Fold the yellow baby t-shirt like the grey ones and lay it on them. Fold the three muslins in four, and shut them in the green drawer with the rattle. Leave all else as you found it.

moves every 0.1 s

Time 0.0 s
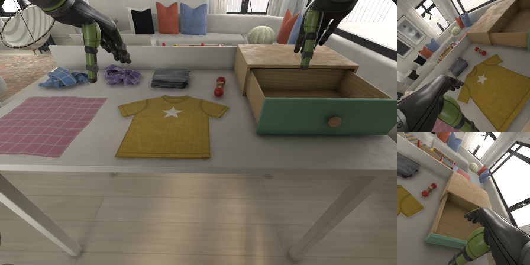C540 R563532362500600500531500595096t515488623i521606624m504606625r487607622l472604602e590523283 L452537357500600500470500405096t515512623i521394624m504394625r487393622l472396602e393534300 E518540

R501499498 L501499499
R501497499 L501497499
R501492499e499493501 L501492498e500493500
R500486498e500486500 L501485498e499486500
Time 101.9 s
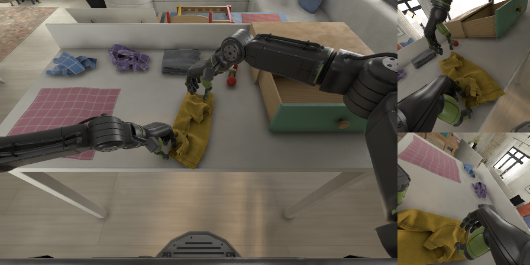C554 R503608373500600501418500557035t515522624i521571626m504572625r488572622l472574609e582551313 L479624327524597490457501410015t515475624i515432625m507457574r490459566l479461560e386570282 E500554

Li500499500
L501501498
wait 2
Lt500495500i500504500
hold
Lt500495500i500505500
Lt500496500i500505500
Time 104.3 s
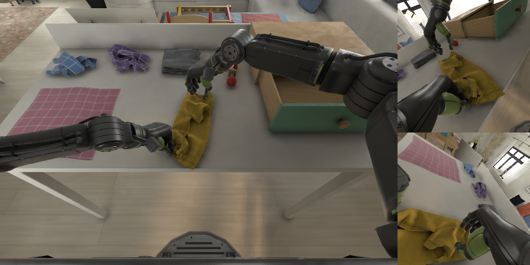C554 R503608373500600501418500557035t515522624i521571626m504572625r488572622l472574609e582551313 L479624326524597489457501410000t515458625i517449626m507456570r490459562l479461557e386570282 E500554

L501502499m500500497r500500497l500500498
Lm500500497r500500497l500500498
Lt511457473m500500497l500500498
Lm500500497r500499498l500499498
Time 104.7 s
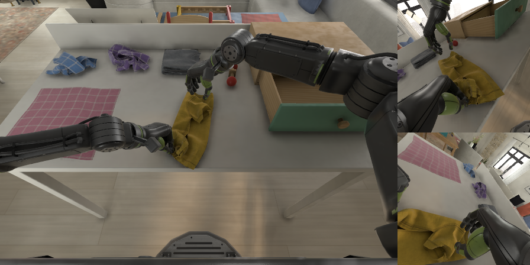C554 R503607373500600501418500557035t515522624i521571626m504572625r488572622l472574609e582551313 L480624326524596489457501410000t510454624i517450625m507456566r490460558l479460553e386570282 E500554

Lm500500497r500499498
Ll500499499
Lm500499498r499499499l500499499
Lm500499498
L499501499i510543468r499499499l500499499
Lr500499499
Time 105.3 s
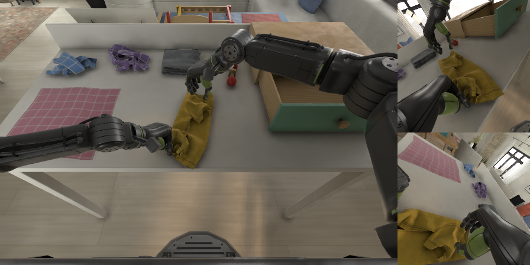C554 R503608373500600501418500557035t515522624i521571626m504572625r488572622l472574609e582551313 L479625326524597489457500410000t508445620i520466618m506453563r490458556l478459551e386571282 E500554

L501499499t512472483i505522483r500499499
Lt513470481i506523481
Li506523480
Li506525479
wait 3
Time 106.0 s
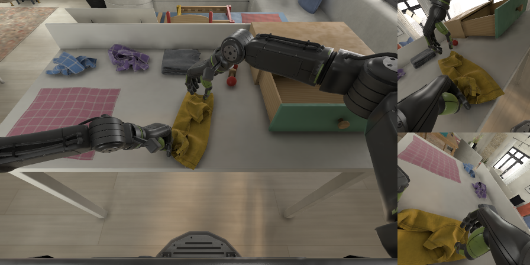C554 R503607373500600501418500557035t515522624i521571626m504572625r488572622l472574609e582551313 L480625326524597489457500410000t508444619i520467618m506453563r490457556l478458550e386571281 E500554

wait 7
Li506522481
hold
hold
hold
hold
R500501499
R499506499
R497512499
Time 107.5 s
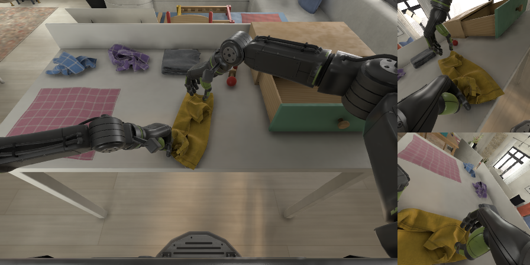C554 R503609373500600501418500557035t515522624i521571626m504572625r488572622l472574609e581552313 L479625326524597489457500410000t508443619i520468617m506453563r490457556l478458550e386571281 E500554

R495518500
R494521500
R494520500
R495518500 Li505521482
